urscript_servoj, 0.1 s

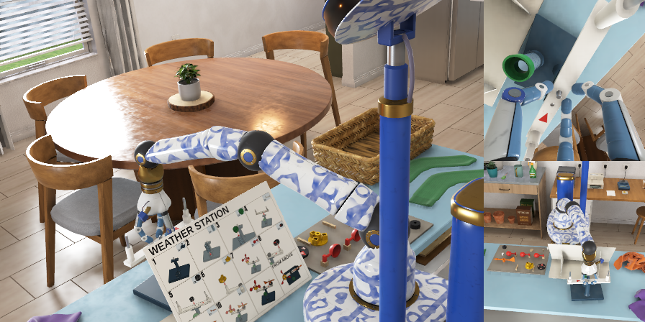R joints -15 59 5 47 -1 73 13, 660 203 146, 0 7 -100, 100 9 1, 29, tips 0 -29 147, 19 11 145, -12 11 146. Torso joints 584. Base. Camera -583 975 1048, 67 -60 -43, -70 -71 -10
servoj([-0.2643, 1.0240, 0.0954, 0.8199, -0.0210, 1.2748, 0.2240])
rq_move(203)
set_thumb([0.000, -0.029, 0.147])
set_index([0.019, 0.011, 0.145])
set_middle([-0.012, 0.011, 0.146])
set_torso([0.584])
set_base([0.000, 0.000, 0.0000])

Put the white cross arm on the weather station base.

servoj([-0.2646, 1.0246, 0.0952, 0.8187, -0.0214, 1.2752, 0.2241])
rq_move(206)
set_thumb([0.000, -0.027, 0.145])
set_index([0.023, 0.013, 0.145])
set_middle([-0.017, 0.010, 0.145])
